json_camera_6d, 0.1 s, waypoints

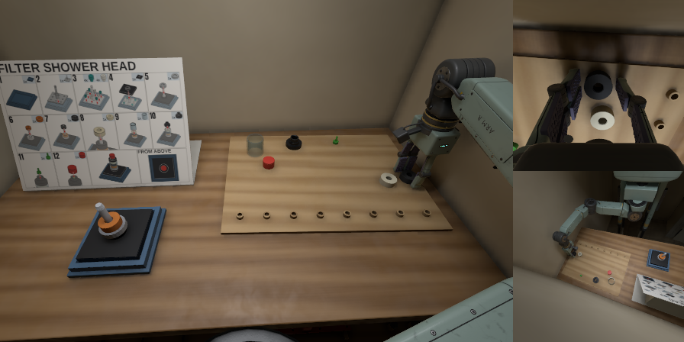R 391 6 624, 5 72 69, 9 68 -73, 48. Base. Head -3 43. Camera 463, 0 -73 -69
{"arm": {"position": [0.391, 0.006, 0.624], "rotation": [0.995, -0.096, 0.031, 0.088, 0.683, -0.725], "gripper": 0.048}, "base": [0.000, 0.000, 0.000], "head": [-0.050, 0.759]}

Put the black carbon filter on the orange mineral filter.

{"arm": {"position": [0.390, 0.005, 0.623], "rotation": [0.995, -0.097, 0.031, 0.089, 0.683, -0.725], "gripper": 0.033}, "base": [-0.001, 0.000, 0.000], "head": [-0.038, 0.748]}
